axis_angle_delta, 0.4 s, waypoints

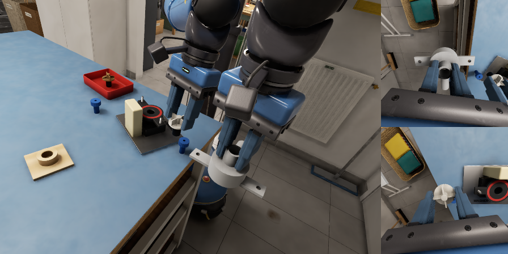R 578 19 150, 15 -9 -98, -50 -87 0, 41. L 689 136 196, 0 0 -100, -47 -88 0, 25. Base. Camera 946 94 418, -79 -10 -61, -26 95 17

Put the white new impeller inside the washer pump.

right position: 0.0 0.0 0.0; gripper: 3.2
left position: 0.0 0.0 0.0; gripper: 1.5
base: -1.8 -0.3 -1.8
